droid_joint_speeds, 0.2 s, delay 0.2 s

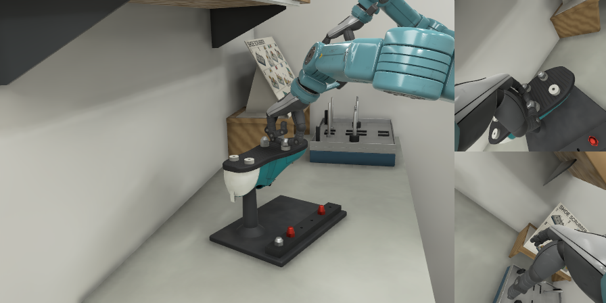R joints 118 42 -72 99 78 -98 55, 532 -195 354, 0 0 -100, 100 0 0, 96, tips 15 -12 123, 21 106 124, 4 106 125. L joints 126 53 -112 110 77 -60 53, 547 225 197, 0 0 -100, -99 16 0, 6, tips 17 -32 106, 18 -61 108, 7 -45 63. Torso joints 275. Base. Camera 196 1125 470, 47 -84 -28, -88 -48 -5

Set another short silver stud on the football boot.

[0.00, 0.00, 0.00, 0.00, 0.00, 0.00, 0.00, 0.00, 0.000, 0.000, 0.000, 0.000, 0.000, 0.000, 0.000, 0.000, 0.000, -0.49, -0.09, 0.51, -0.76, 1.42, -0.26, -2.69, 0.97, 0.000, 0.015, 0.010, -0.006, -0.030, 0.014, 0.000, 0.000, 0.000, 0.000, 0.000, 0.000, 0.00]
